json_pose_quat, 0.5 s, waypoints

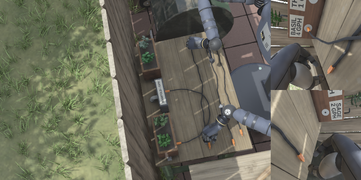R 480 -192 50, -2 -64 -77, 99 -10 6, 11, tips 15 28 125, 15 66 125, 7 43 74, -10 41 66, -21 39 59. L 543 440 51, 11 63 -77, -99 10 -6, 11, tips 15 -28 125, 15 -65 125, 7 -43 74, -10 -40 66, -21 -39 60. Base. Camera 764 845 1894, 6 -40 -91, -97 18 -15
{"right": {"position": [0.480, -0.192, 0.050], "rotation": [0.247, 0.705, 0.622, -0.235], "gripper": 0.011, "thumb": [0.015, 0.028, 0.125], "index": [0.015, 0.066, 0.125], "middle": [0.007, 0.043, 0.074], "ring": [-0.010, 0.041, 0.066], "little": [-0.021, 0.039, 0.059]}, "left": {"position": [0.543, 0.440, 0.051], "rotation": [0.271, -0.640, 0.689, 0.206], "gripper": 0.011, "thumb": [0.015, -0.028, 0.125], "index": [0.015, -0.065, 0.125], "middle": [0.007, -0.043, 0.074], "ring": [-0.010, -0.040, 0.066], "little": [-0.021, -0.039, 0.060]}, "base": [0.000, 0.000, 0.000]}

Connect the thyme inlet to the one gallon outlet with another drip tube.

{"right": {"position": [0.484, -0.190, 0.010], "rotation": [0.249, 0.699, 0.628, -0.233], "index": [0.015, 0.065, 0.125], "middle": [0.006, 0.044, 0.074]}, "left": {"position": [0.542, 0.442, 0.010], "rotation": [0.275, -0.632, 0.694, 0.207], "index": [0.015, -0.065, 0.126]}}
